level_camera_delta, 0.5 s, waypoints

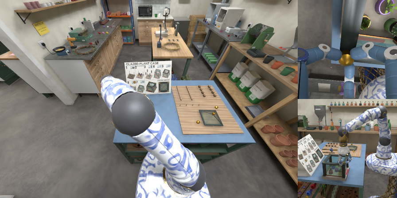R -196 562 378, 0 100 -1, 93 0 -38, 19, tips 0 -19 132, 17 4 131, -12 11 132. Base. Head 0 49. Camera 1605, 0 75 66, 100 0 0

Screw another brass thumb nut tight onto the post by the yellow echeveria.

R500499499500504500485t500512492i482502490m508481488 E499500
